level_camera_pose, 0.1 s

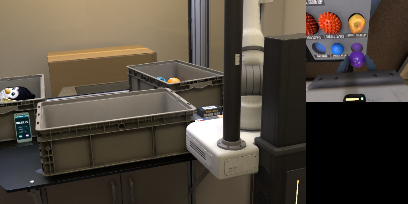R 383 522 1500, 5 98 -18, 94 1 35, 48. Base. Camera 626, -1 28 96, 100 5 0
R596631625505598482594501535048 B500500500

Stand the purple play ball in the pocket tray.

R596641625506598483593501535038
